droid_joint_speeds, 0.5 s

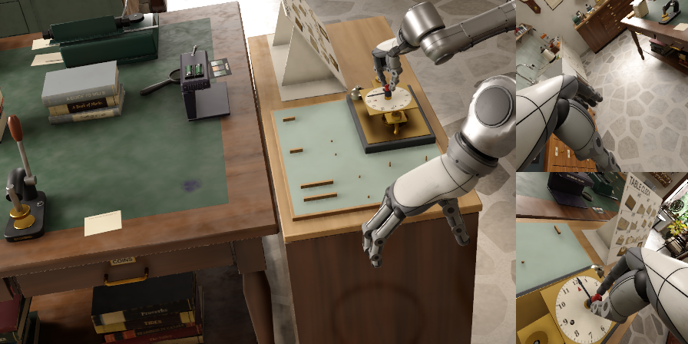R joints -8 73 -3 111 34 -80 83, 479 -668 128, 0 0 -100, 50 -87 0, 4, tips 16 36 135, 17 64 136, 7 48 71, -11 45 64. L joints 73 66 -42 121 70 -96 65, 633 236 435, 0 0 -100, -100 0 0, 104, tips 9 10 133, 25 -112 135, 6 -113 135, -11 -113 131. Torso joints 736. Base. Camera 830 1005 1172, 1 -80 -60, -99 9 -13

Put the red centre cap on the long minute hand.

[0.00, 0.00, 0.00, 0.00, 0.00, 0.00, 0.00, 0.92, -0.003, -0.010, 0.001, -0.001, 0.013, 0.001, 0.000, 0.000, 0.000, 0.000, 0.000, 0.000, 0.00, 0.00, 0.00, 0.00, 0.00, 0.00, 0.00, 0.00, 0.000, 0.000, 0.000, 0.000, 0.000, 0.000, 0.000, 0.000, 0.000, 0.000, 0.000, 0.000, 0.000, 0.000, 0.000, 0.000]
